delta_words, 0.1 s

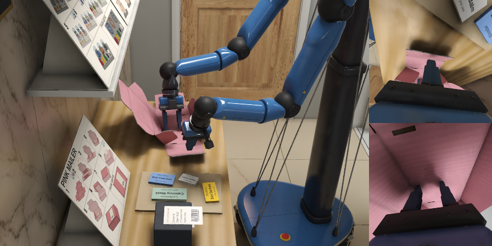R -39 1042 1622, 7 93 -37, 98 0 19, 45. L 26 992 1417, -22 92 34, -95 -12 -29, 0. Base. Camera 1061, 0 53 85, 100 -1 0

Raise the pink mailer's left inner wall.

R right 1 down 12 tipaway 0 open 1 L right 4 down 9 near 34 cw 6 tipright 1 B500500500
